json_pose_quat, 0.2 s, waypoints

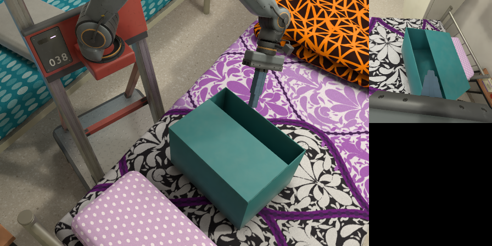R 541 293 278, 39 -52 -76, -33 -85 41, 0. Camera 1035 -336 1242, -47 34 -81, 58 81 0
{"arm": {"position": [0.541, 0.293, 0.278], "rotation": [0.251, 0.931, -0.112, 0.239], "gripper": 0.000}}

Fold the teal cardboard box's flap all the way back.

{"arm": {"position": [0.549, 0.285, 0.268], "rotation": [0.251, 0.932, -0.116, 0.234]}}
